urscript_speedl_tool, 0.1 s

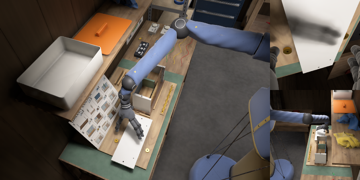R -51 1225 596, 8 85 -53, 86 -32 -39, 152, tips 0 -92 176, 15 91 178, -15 90 178. Base. Camera 1332, -1 79 61, 100 1 0

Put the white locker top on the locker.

speedl(in_tool([0.000, 0.026, 0.005, 0.17, 0.11, -0.12]), a=5)
rq_move(0)
set_thumb([0.000, 0.000, 0.000])
set_index([0.000, 0.000, 0.000])
set_middle([0.000, 0.000, 0.000])
set_base([0.000, 0.000, 0.00])
